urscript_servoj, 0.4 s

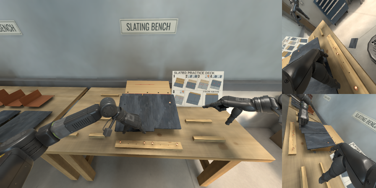R joints 73 82 -58 98 123 -55 -43, 487 -350 980, 20 24 -95, 60 73 31, 72, tips 15 -12 123, 15 106 124, 6 44 75, -10 40 66, -22 38 60. L joints 71 40 -66 108 84 -66 -30, 452 58 859, 14 0 -99, -3 100 0, 71, tips 19 12 123, 16 -103 125, 6 -43 74, -10 -40 67, -21 -39 60. Torso joints 224. Base. Head 3 28. Camera 137 3 1330, 83 5 -56, 5 -100 -1
servoj([1.2782, 1.4225, -1.0131, 1.7184, 2.1447, -0.9668, -0.7530]) # right
rq_move(65) # right
set_thumb([0.015, -0.012, 0.123]) # right
set_index([0.015, 0.106, 0.124]) # right
set_middle([0.006, 0.044, 0.075]) # right
set_ring([-0.010, 0.040, 0.066]) # right
set_little([-0.022, 0.038, 0.060]) # right
servoj([1.2383, 0.6938, -1.1528, 1.8852, 1.4691, -1.1478, -0.5204]) # left
rq_move(67) # left
set_thumb([0.019, 0.012, 0.123]) # left
set_index([0.016, -0.103, 0.125]) # left
set_middle([0.006, -0.043, 0.074]) # left
set_ring([-0.010, -0.040, 0.067]) # left
set_little([-0.021, -0.039, 0.060]) # left
set_torso([0.224])
set_base([0.000, 0.000, 0.0000])
set_head([0.0514, 0.4885])

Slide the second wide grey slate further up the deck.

servoj([1.2742, 1.4195, -1.0161, 1.7144, 2.1452, -0.9642, -0.7575]) # right
set_middle([0.006, 0.043, 0.074]) # right
set_little([-0.021, 0.039, 0.060]) # right
servoj([1.2975, 0.6283, -1.1541, 1.7283, 1.5300, -1.1821, -0.6205]) # left
set_thumb([0.012, 0.012, 0.122]) # left
set_index([0.014, -0.108, 0.122]) # left
set_middle([0.006, -0.043, 0.075]) # left
set_ring([-0.010, -0.040, 0.066]) # left
set_little([-0.021, -0.038, 0.060]) # left
set_torso([0.226])
set_base([0.000, 0.000, 0.0001])
